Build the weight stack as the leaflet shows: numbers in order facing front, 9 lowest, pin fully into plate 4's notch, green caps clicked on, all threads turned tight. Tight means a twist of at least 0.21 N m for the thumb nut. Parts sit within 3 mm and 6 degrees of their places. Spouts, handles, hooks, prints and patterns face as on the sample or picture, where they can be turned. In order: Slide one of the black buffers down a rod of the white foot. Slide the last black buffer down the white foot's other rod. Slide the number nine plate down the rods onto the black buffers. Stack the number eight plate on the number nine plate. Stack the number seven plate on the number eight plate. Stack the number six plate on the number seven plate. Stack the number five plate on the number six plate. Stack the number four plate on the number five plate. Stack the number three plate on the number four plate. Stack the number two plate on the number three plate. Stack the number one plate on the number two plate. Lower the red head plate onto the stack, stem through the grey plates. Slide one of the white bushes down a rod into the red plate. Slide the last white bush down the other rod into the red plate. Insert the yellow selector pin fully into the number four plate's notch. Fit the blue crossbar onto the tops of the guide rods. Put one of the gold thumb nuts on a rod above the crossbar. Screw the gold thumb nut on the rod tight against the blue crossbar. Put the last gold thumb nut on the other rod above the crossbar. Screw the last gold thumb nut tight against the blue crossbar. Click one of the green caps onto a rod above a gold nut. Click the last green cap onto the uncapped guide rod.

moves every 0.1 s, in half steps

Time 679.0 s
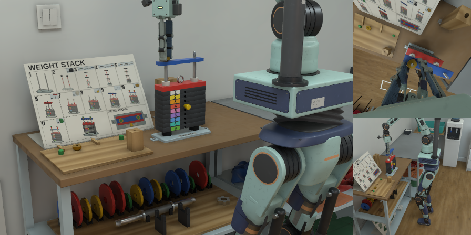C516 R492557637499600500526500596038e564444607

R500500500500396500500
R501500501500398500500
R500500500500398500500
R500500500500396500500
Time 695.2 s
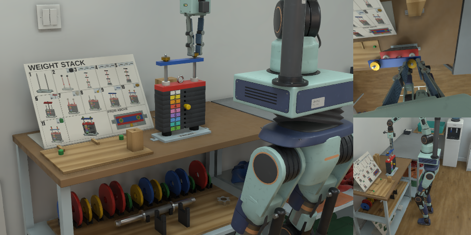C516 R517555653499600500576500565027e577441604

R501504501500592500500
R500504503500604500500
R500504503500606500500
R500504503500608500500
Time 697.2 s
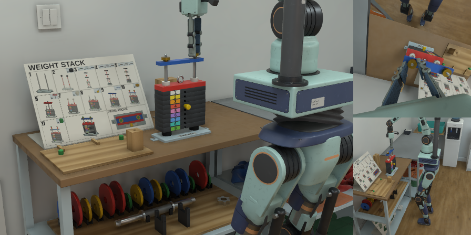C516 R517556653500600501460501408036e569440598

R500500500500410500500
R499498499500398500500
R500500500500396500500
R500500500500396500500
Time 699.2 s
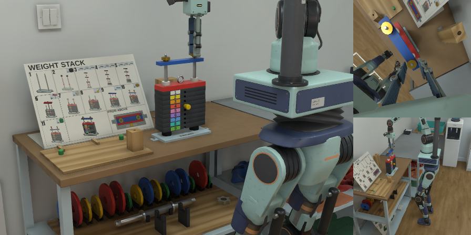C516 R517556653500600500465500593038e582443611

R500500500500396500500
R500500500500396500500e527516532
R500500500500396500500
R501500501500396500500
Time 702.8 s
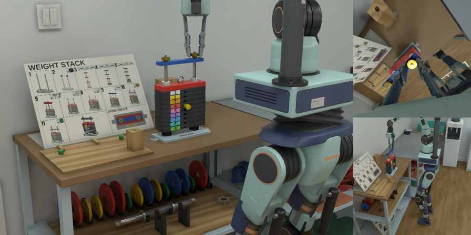C516 R517556653499600501600501495029e573440602

R500498500500604500500
R501498501500604500500
R500498503500604500500
R501498501500604500500
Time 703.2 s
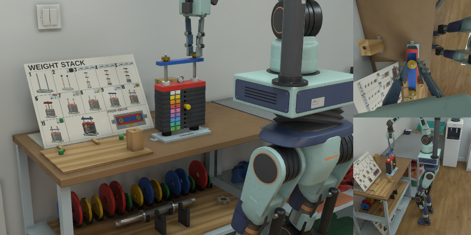C516 R517556653500600501567501426029e571440600

R501498501500606500500
R501498501500606500500e497500497
R501498501500606500500
R501498501500604500500
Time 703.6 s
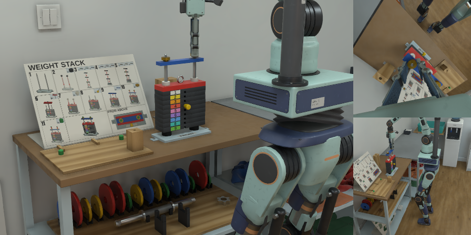C516 R517556653500600501493501400029e570440599

R501498501500596500500
R501498501500560500500
hold
hold
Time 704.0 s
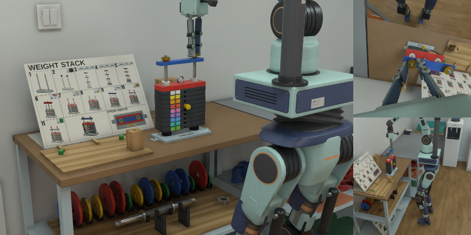C516 R517556653500600501449501414029e569440598

R501498501500500500500
hold
R501498501500498500510
R501498501500484500509
R500500500500464500500
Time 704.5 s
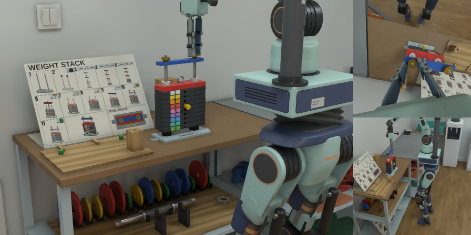C516 R517556654500600501453501412038e569440598

R499502499500434500500
R499502499500408500500
R501500499500400500500
R500500497500396500500
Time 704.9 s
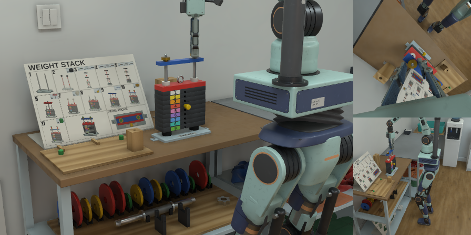C516 R517556653500600501512501401038e570440599

R499500499500394500500e512502510
R500500500500394500500
R501500501500396500500
R500500500500396500500
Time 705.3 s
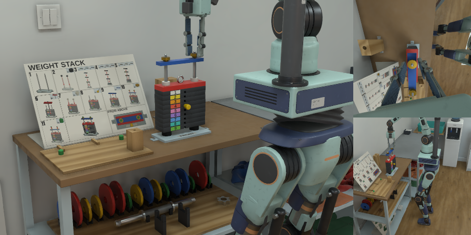C516 R517556653499600501580501440038e572440601

R500500500500396500500
R500500500500396500500
R500500500500398500500
R500500500500396500500e515502516
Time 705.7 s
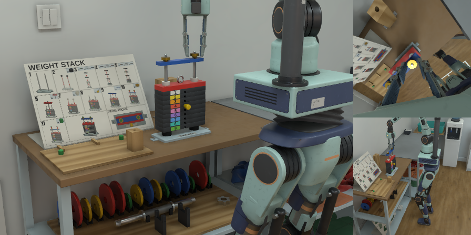C516 R517556653499600501599501514038e574441602

R500500500500394500500
R501500501500396500500
R500500500500394500500
R500500500500396500500
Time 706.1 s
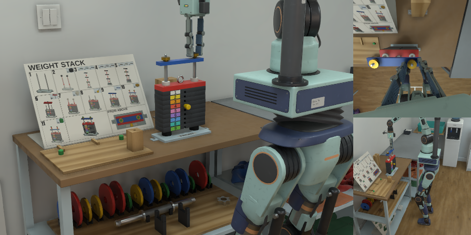C516 R517556653499600500559500581038e577441605

R501500499500396500500
R500500500500394500500e519508521
R500500500500396500500
R501500501500394500500
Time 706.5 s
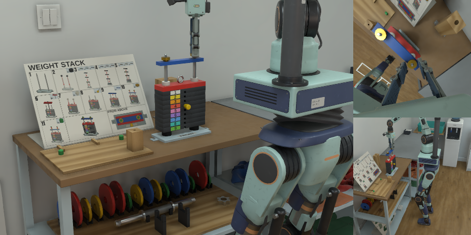C516 R517556653500600500485500599038e581443609

R500500500500394500500
R500500500500396500500e526514531
R500500500500396500500
R500500500500396500500
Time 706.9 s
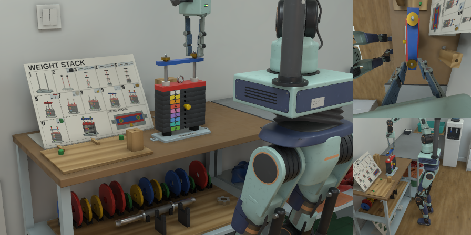C516 R517556653500600500419500558038e586445615

R500502500500394500500
R499502501500396500500
R500500500500396500500
R500500500500396500500e534534542
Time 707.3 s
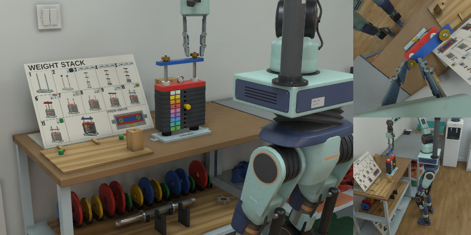C516 R517556653500600501401500483038e592450622

R500500500500396500500
R500500500500402500500
R500500500500440500500
hold
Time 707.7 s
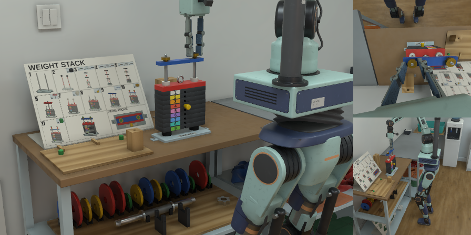C516 R517556653500600501432501426038e597457630

R500500500500498500500
hold
R500500500500502500462
R500500500500516500500
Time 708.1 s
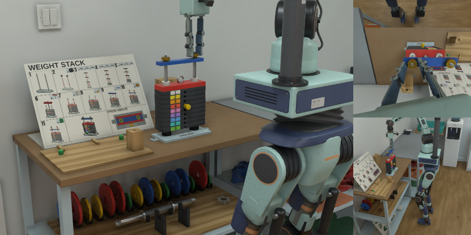C516 R517556653500600501432501427034e597457630

R500500500500536500500
R500500500500564500500
R501500501500590500500
R501500501500602500500
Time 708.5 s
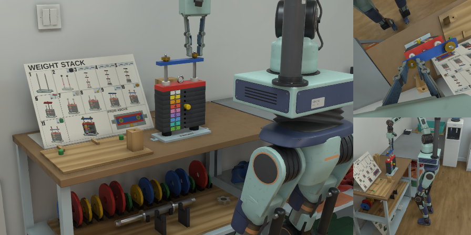C516 R517556653500600500404500472027e594452625

R501500501500606500500
R501500501500606500500
R501500501500606500500
R501500501500606500500
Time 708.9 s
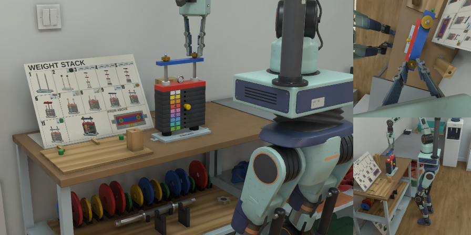C516 R517556653499600500413499549027e587446616

R501500501501604499500e475484474
R501500501500604497500
R501500501500606500500
R501500501500604500500
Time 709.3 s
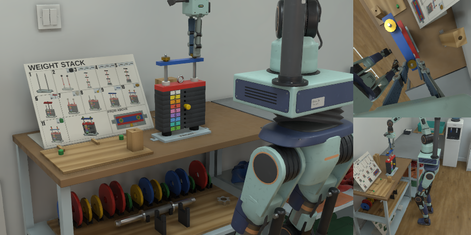C516 R517556653499600500475500597027e582443610

R500500500499604499500
R500500500499604499500
R500500500500602500500
R500500500500604500500
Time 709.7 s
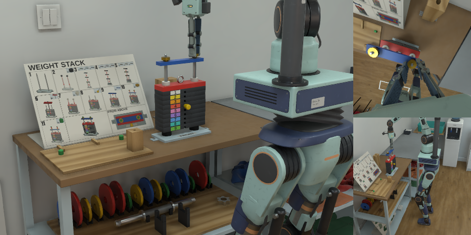C516 R517556653499600501550500587027e577441606

R500500500499606499500
R500500500500606500500e492498491
R500500500500606500500
R500500500500606500500
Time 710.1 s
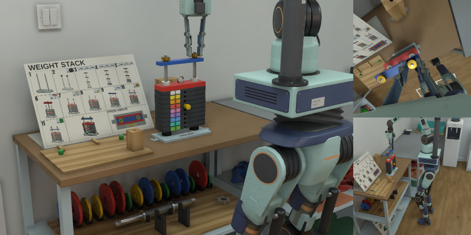C516 R517556653499600501597500524027e575441603

R500500500500602500500
R500500500500606500500
R500500500500604500500
R500500500500604500500
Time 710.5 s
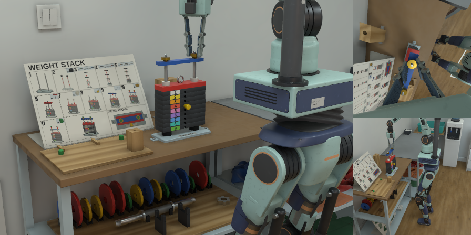C516 R517556653500600501586501448027e572440601

R500500500500606500500
R500500500500604500500
R499500501500604500500
R499500501500606500500
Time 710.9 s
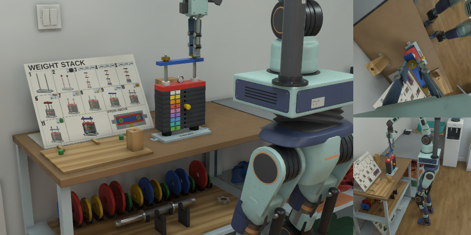C516 R517556653500600501522501403027e570440599

R499500501500604500500
R500500503500604500500e499500499
R500500503500596500500
R500500503500562500500
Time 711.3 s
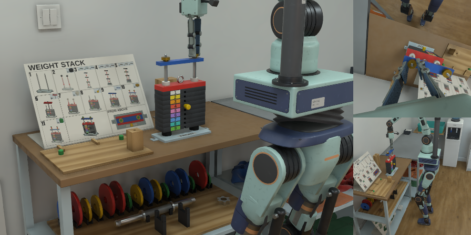C516 R517556653500600501452501412027e569440598

hold
R501500501500504500500
hold
hold
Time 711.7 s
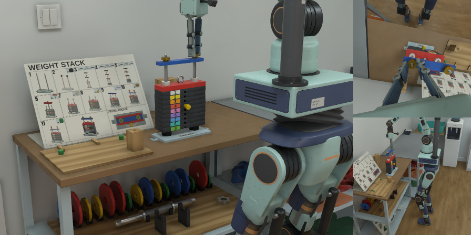C516 R517556653500600501448501414027e568440598

R500500503500484500511
R500500503500462500500
R500500500500434500500
R500500497500410500500
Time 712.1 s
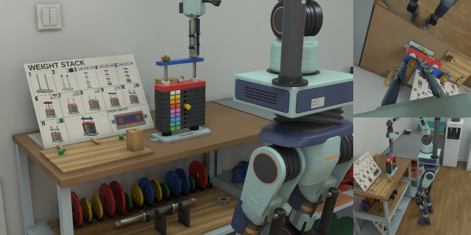C516 R517556654500600501483501401038e569440599

R500500497500398500500
R500500500500396500500
R500500500500396500500
R500500500500394500500
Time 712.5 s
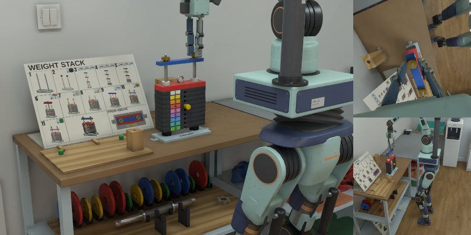C516 R517556653500600501558501419038e570440599

R500500500499394501500e514502512
R500500500499396501500
R500500500500394500500
R501500499500396500500
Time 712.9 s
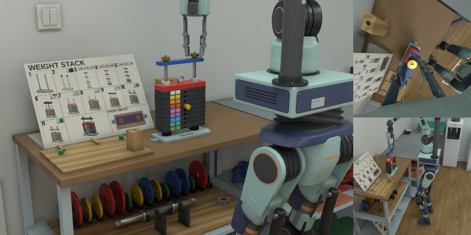C516 R517556653499600501599501485038e573440601

R500500500500398500500
R500502500500396500500
R500500500500394500500e515504516
R500500500500394500500
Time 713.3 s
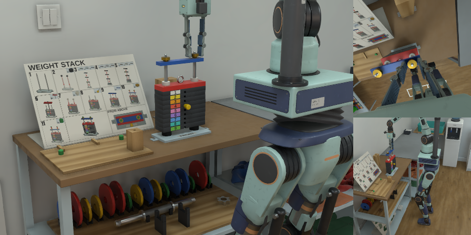C516 R517556653499600500580500560038e575441604

R501500501500396500500
R500500500500396500500
R500500500500396500500
R500500500500394500500e519506521
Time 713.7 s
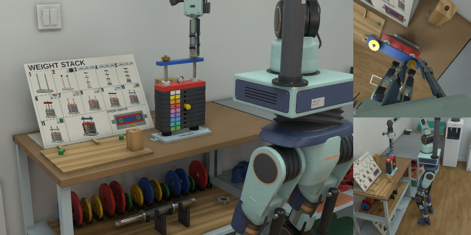C516 R517556653500600500514500599038e578442607

R500500500500394500500
R500500500500396500500
R500500500500396500500
R500502500500396500500e526514528
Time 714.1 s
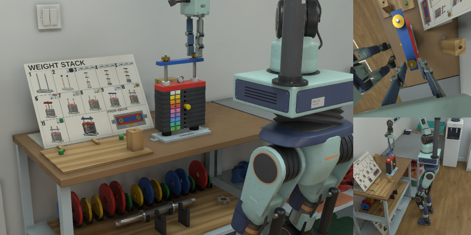C516 R517556653500600500439500579038e582444612

R500502500500394500500
R500500500500396500500
R500500500500396500500
R500500500500394500500
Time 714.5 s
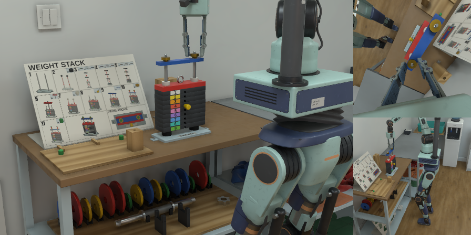C516 R517556653500600501401500512038e588447618

R500500500500396500500
R500500500500398500500e532532544
R500500500500396500500
R499502501499404501500
